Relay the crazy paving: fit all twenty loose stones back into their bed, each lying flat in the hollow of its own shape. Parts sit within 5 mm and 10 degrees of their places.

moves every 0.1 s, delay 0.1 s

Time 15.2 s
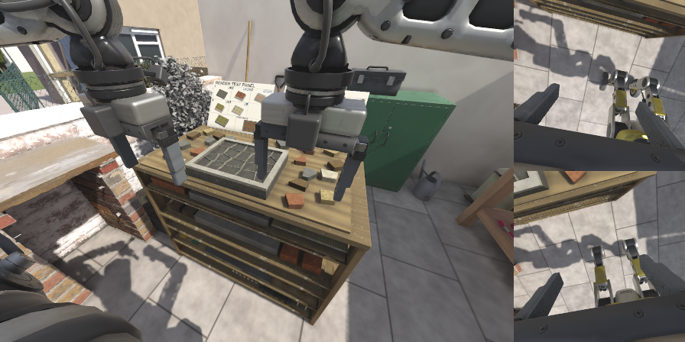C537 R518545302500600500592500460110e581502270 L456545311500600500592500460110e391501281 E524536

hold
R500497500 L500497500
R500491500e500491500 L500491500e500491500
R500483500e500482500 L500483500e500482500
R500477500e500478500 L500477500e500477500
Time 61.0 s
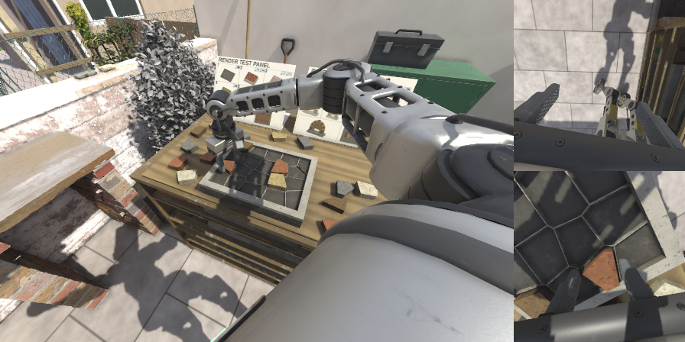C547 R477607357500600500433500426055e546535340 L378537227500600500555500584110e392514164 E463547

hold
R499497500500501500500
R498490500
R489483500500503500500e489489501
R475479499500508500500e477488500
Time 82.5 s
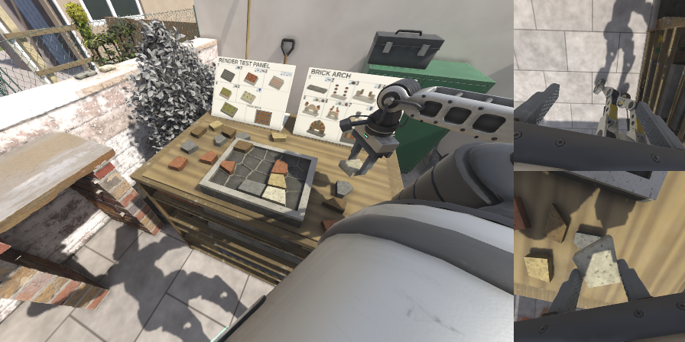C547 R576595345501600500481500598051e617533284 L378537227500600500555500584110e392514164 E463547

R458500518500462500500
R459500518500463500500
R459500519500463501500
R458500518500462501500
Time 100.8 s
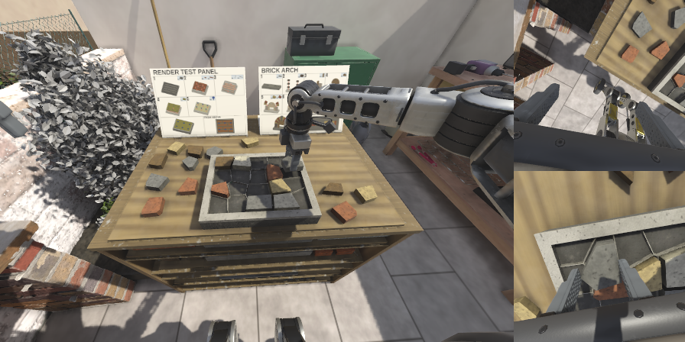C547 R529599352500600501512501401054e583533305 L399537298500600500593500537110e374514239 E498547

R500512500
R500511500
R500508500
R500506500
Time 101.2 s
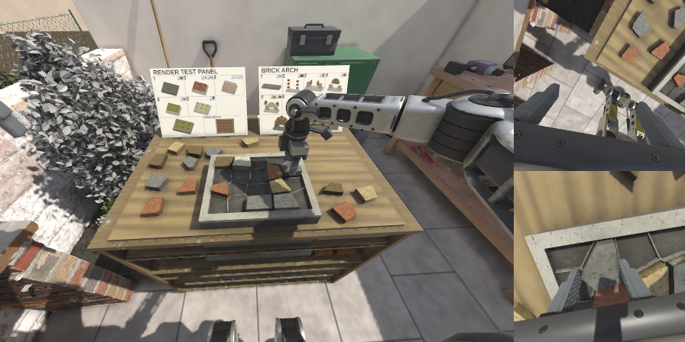C547 R529605352500600500512500401054e582535305 L399537298500600500593500537110e374514238 E498547

R500504500
hold
hold
hold
R500500500500500500510
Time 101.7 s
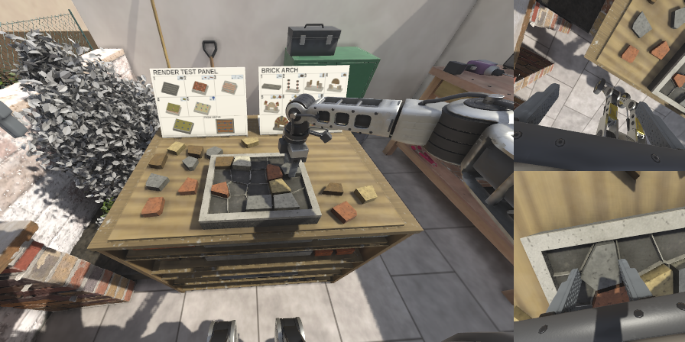C547 R529607352500600500512500401054e582536305 L399537298500600500593500537110e374514239 E498547

hold
hold
hold
R501497499
R502490499
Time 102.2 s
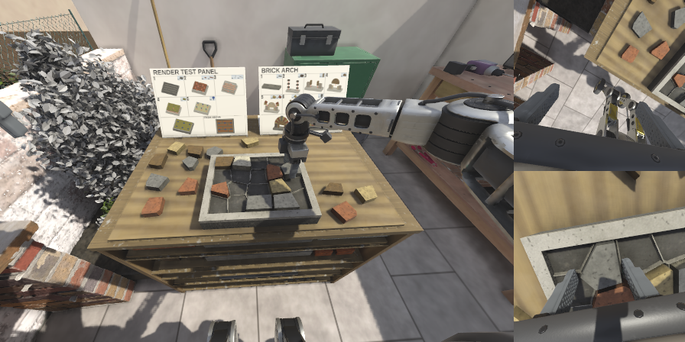C547 R529607352500600500512500401064e582536305 L399537298500600500593500537110e374514239 E498547

R511483497500499500500
R525479493500498500500
R540481489500498500500
R551489486500497500500
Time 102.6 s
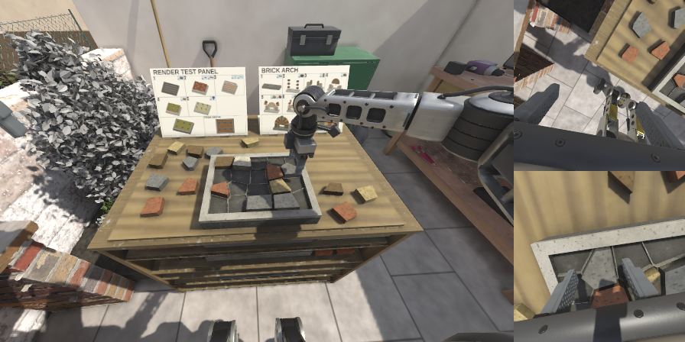C547 R537599350500600501514501401064e592532301 L399537298500600500593500537110e374514239 E498547

R558495485499497500500
R560499484499497500500
R559502483499497500500e537495467
R559507483499497500500
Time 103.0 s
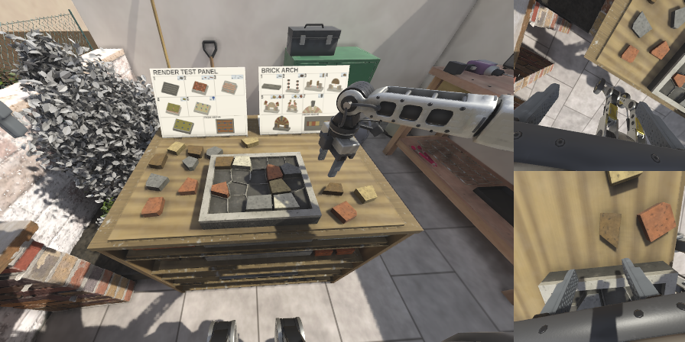C547 R563597343500600501518501402064e611530287 L399537298500600500593500537110e374514239 E498547

R558510485500497500500
R556514485500497500500
R547513487500497500500
R533510491
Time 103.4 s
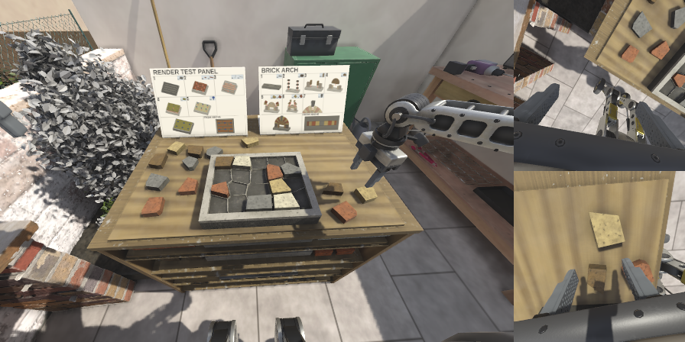C547 R588602337499600500523500403064e622532273 L399537298500600500593500537110e374514239 E498547

R519506495
R508502498
hold
hold
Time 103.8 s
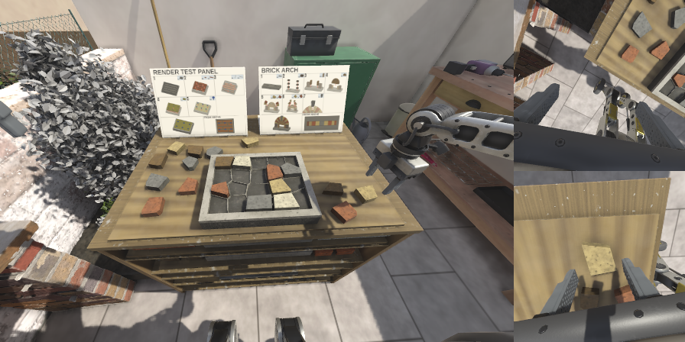C547 R595604334499600500524501403064e623532270 L399537298500600500593500537110e374514239 E498547

hold
hold
R499500501
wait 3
R500509500
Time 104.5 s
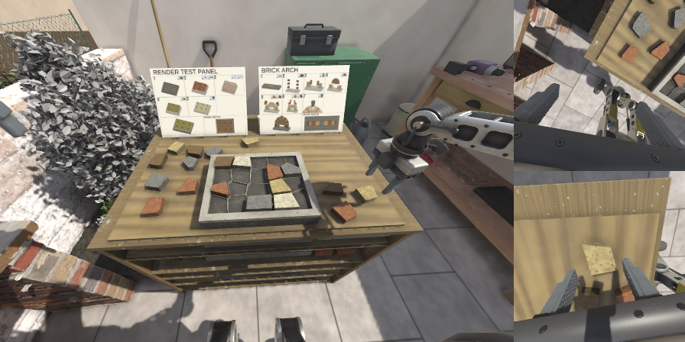C547 R595604335500600500524500403064e623532270 L399537298500600500593500537110e374514239 E498547

R500519500
R500524499499499499500
R500525499
R500520500500500500500
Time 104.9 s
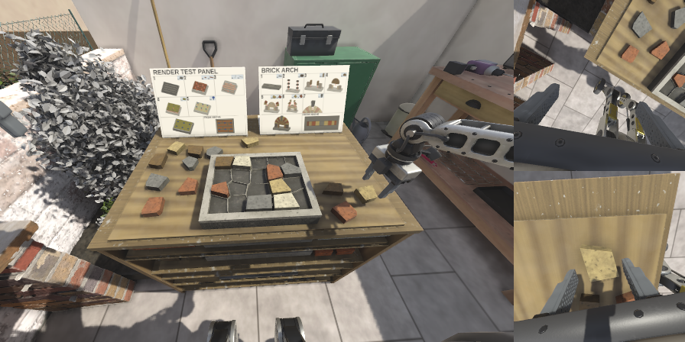C547 R595612335500600499525499403064e622535272 L399537298500600500593500537110e374514239 E498547

R500513500
R500506500
R500502500500500500460
R500500500500500500460
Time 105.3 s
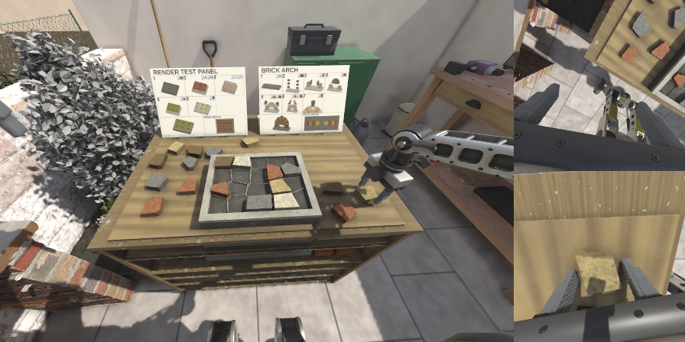C547 R595617335500600499524499403063e621536273 L399537298500600500593500537110e374514239 E498547

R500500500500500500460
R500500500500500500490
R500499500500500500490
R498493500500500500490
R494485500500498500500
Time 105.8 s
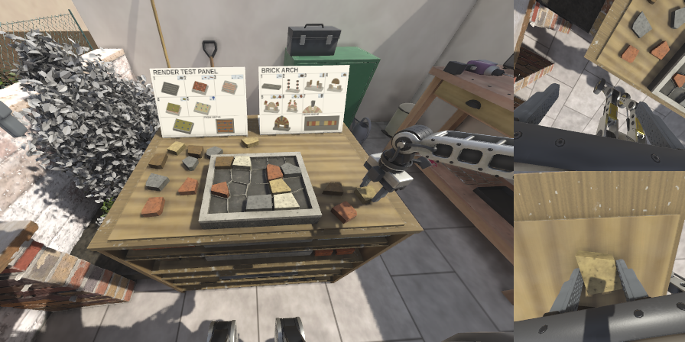C547 R595617334500600499524499403048e621536273 L399537298500600500593500537110e374514239 E498547

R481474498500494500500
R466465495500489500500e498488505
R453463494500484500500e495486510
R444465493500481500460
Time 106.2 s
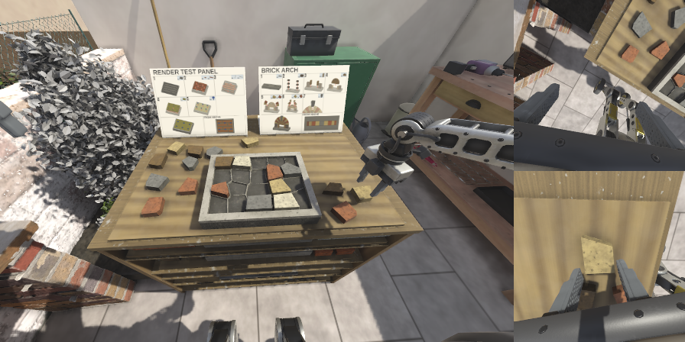C547 R584604333500600500536500407038e620531275 L399537298500600500593500537110e374514239 E498547

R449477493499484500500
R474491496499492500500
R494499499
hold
